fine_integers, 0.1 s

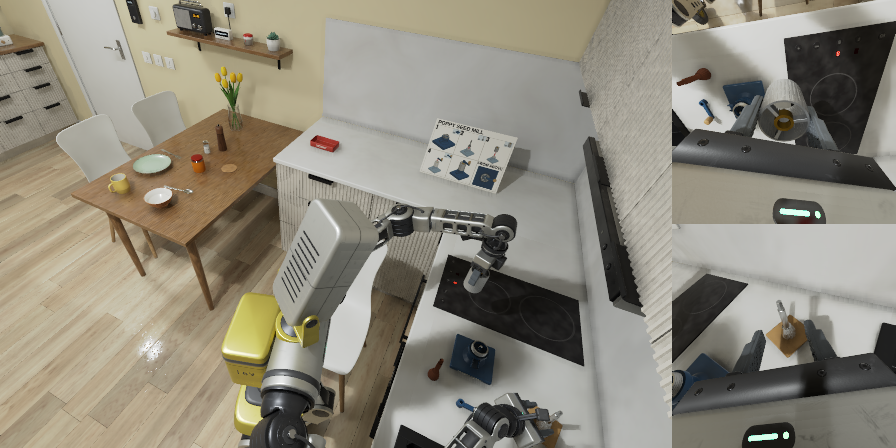R 683 -32 124, 83 31 -47, 35 -94 0, 55. L 546 324 240, 0 0 -100, 61 79 0, 57. Base. Camera 143 -414 1058, -6 74 -68, 99 13 6
68276,-3228,12393,-25036,-4466,-15113,5491,54615,32432,24045,-10187,-29700,32,5730,0,0,0

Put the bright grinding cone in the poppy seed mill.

68495,-3097,12181,-25036,-4472,-15110,5491,54601,32416,24112,-10189,-29701,27,4717,-21,1,0
